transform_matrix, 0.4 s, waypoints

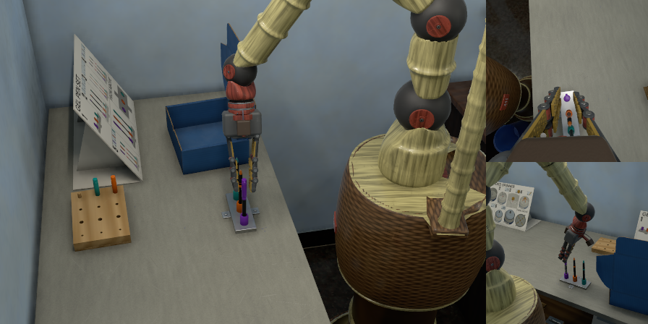R 441 43 145, -6 41 -91, 99 17 1, 27. Base. Camera 367 1310 1193, 5 -79 -61, -100 -6 0
matrix: -0.156 0.986 -0.060 0.441 0.899 0.167 0.405 0.043 0.410 0.009 -0.912 0.145; gripper: 0.027
base: 0.000 0.000 0.000

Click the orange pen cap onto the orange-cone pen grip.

matrix: -0.070 0.996 -0.053 0.450 0.920 0.085 0.382 0.040 0.385 -0.022 -0.923 0.207
